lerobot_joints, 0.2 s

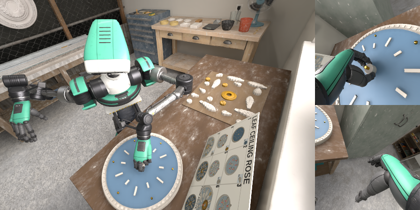R joints 112 129 -41 136 109 -95 33, 286 -416 1019, -2 2 -100, 93 -36 -2, 96, tips 15 -12 123, 21 106 124, 4 107 126, -12 107 121, -28 104 102. L joints 110 26 -87 97 68 -63 40, 587 -59 842, 2 -1 -100, -80 60 -2, 21, tips 23 -33 123, 27 -71 127, 6 -67 126, -10 -43 56, -22 -42 51. Torso joints 108. Base. Camera 919 -79 1486, -68 28 -68, 46 88 -10
{"right_j1.pos": 111.7, "right_j2.pos": 129.0, "right_j3.pos": -41.3, "right_j4.pos": 136.5, "right_j5.pos": 108.7, "right_j6.pos": -94.7, "right_j7.pos": 33.0, "right_grip.pos": 100, "right_thumb_x.pos": 15.1, "right_thumb_y.pos": -12.2, "right_thumb_z.pos": 123.0, "right_index_x.pos": 21.1, "right_index_y.pos": 105.9, "right_index_z.pos": 124.1, "right_middle_x.pos": 3.9, "right_middle_y.pos": 106.7, "right_middle_z.pos": 125.5, "right_ring_x.pos": -12.2, "right_ring_y.pos": 106.9, "right_ring_z.pos": 121.3, "right_little_x.pos": -28.3, "right_little_y.pos": 104.3, "right_little_z.pos": 102.3, "left_j1.pos": 110.3, "left_j2.pos": 25.6, "left_j3.pos": -86.8, "left_j4.pos": 97.4, "left_j5.pos": 68.2, "left_j6.pos": -63.0, "left_j7.pos": 40.0, "left_grip.pos": 22, "left_thumb_x.pos": 22.7, "left_thumb_y.pos": -32.9, "left_thumb_z.pos": 123.5, "left_index_x.pos": 26.6, "left_index_y.pos": -70.9, "left_index_z.pos": 126.6, "left_middle_x.pos": 6.3, "left_middle_y.pos": -67.1, "left_middle_z.pos": 126.5, "left_ring_x.pos": -10.1, "left_ring_y.pos": -43.4, "left_ring_z.pos": 55.7, "left_little_x.pos": -21.8, "left_little_y.pos": -41.7, "left_little_z.pos": 50.9, "t1.pos": 107.6, "forward.pos": 0.0, "left.pos": 0.0, "turn_left.pos": 0.0}

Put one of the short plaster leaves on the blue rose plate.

{"right_j1.pos": 111.9, "right_j2.pos": 129.1, "right_j3.pos": -41.0, "right_j4.pos": 136.6, "right_j5.pos": 108.9, "right_j6.pos": -94.9, "right_j7.pos": 33.1, "right_grip.pos": 100, "right_thumb_x.pos": 14.9, "right_thumb_y.pos": -12.0, "right_thumb_z.pos": 123.1, "right_index_x.pos": 21.1, "right_index_y.pos": 105.6, "right_index_z.pos": 124.3, "right_middle_x.pos": 3.9, "right_middle_y.pos": 106.5, "right_middle_z.pos": 125.5, "right_ring_x.pos": -12.1, "right_ring_y.pos": 106.7, "right_ring_z.pos": 121.3, "right_little_x.pos": -28.3, "right_little_y.pos": 103.7, "right_little_z.pos": 102.7, "left_j1.pos": 109.6, "left_j2.pos": 31.3, "left_j3.pos": -85.7, "left_j4.pos": 103.5, "left_j5.pos": 71.9, "left_j6.pos": -62.7, "left_j7.pos": 34.0, "left_grip.pos": 6, "left_thumb_x.pos": 13.5, "left_thumb_y.pos": -64.7, "left_thumb_z.pos": 107.5, "left_index_x.pos": 21.4, "left_index_y.pos": -43.8, "left_index_z.pos": 117.6, "left_middle_x.pos": 5.7, "left_middle_y.pos": -44.9, "left_middle_z.pos": 115.6, "left_ring_x.pos": -10.2, "left_ring_y.pos": -43.7, "left_ring_z.pos": 55.4, "left_little_x.pos": -21.3, "left_little_y.pos": -41.2, "left_little_z.pos": 51.4, "t1.pos": 107.7, "forward.pos": -0.2, "left.pos": 0.1, "turn_left.pos": 0.0}
